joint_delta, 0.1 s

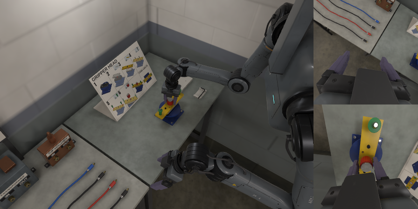R joints 10 3 14 81 -65 -90 -35, 450 -281 119, 0 -1 -100, 100 -7 0, 44. L joints -22 7 -7 136 9 -79 0, 399 237 305, 57 0 -82, 0 -100 0, 94. Torso joints 693. Base. Camera 321 598 1116, 15 -64 -76, -97 -23 0

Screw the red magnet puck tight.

R510500508485460500272500 L500499501501500500499500 B500500500
